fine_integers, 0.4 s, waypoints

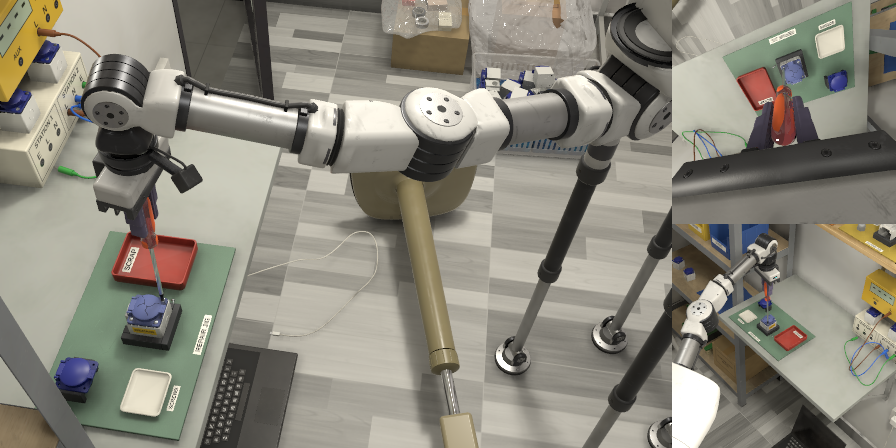R 940 -16 259, 6 -2 -100, 54 84 2, 22. Base. Camera 883 662 1066, -18 -59 -79, -96 29 0
94007,-1603,25885,8699,29566,-19,2232,0,0,0

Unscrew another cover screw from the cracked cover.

94135,-1440,24992,-5468,30461,-475,0,0,0,2
